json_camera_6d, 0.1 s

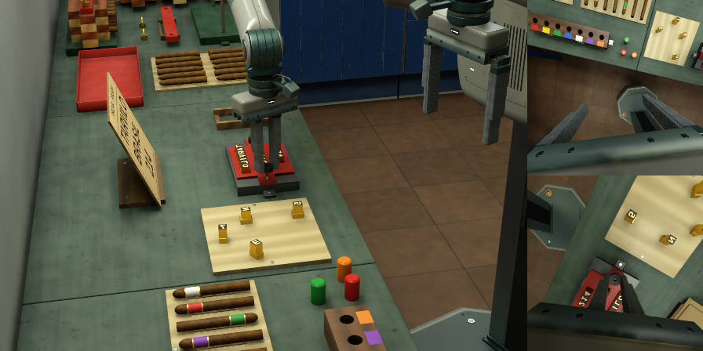R 7 -23 1845, 3 88 48, -86 26 -43, 25. L 310 -88 1392, 3 88 48, -51 -40 76, 128. Base. Camera 921, -3 -88 -48
{"right": {"position": [0.007, -0.023, 1.845], "rotation": [0.506, 0.397, -0.766, -0.862, 0.262, -0.433], "gripper": 0.025}, "left": {"position": [0.310, -0.088, 1.392], "rotation": [-0.857, 0.268, -0.440, -0.514, -0.398, 0.760], "gripper": 0.128}, "base": [0.000, 0.000, 0.000]}

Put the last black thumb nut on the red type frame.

{"right": {"position": [0.007, -0.019, 1.847], "rotation": [0.507, 0.397, -0.765, -0.862, 0.261, -0.435], "gripper": 0.000}, "left": {"position": [0.310, -0.088, 1.392], "rotation": [-0.857, 0.268, -0.439, -0.514, -0.398, 0.760], "gripper": 0.128}, "base": [0.000, 0.000, 0.000]}
